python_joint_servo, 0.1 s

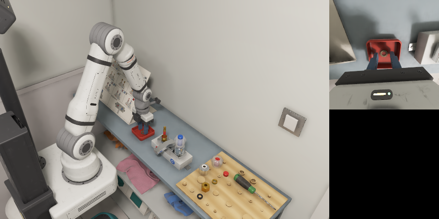R joints -9 25 132 0 23 11, 434 62 876, -1 0 -100, -2 -100 0, 34. Torso joints 513. Base. Camera -249 -807 1873, 54 57 -62, 74 -68 2
arm.servo_j([-0.165, 0.442, 2.312, -0.002, 0.395, 0.189])
arm.gripper.move(0.034)
torso.move(0.513)
base.move(0.000, 0.000, 0.000)

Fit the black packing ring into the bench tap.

arm.servo_j([-0.139, 0.353, 2.313, -0.002, 0.483, 0.164])
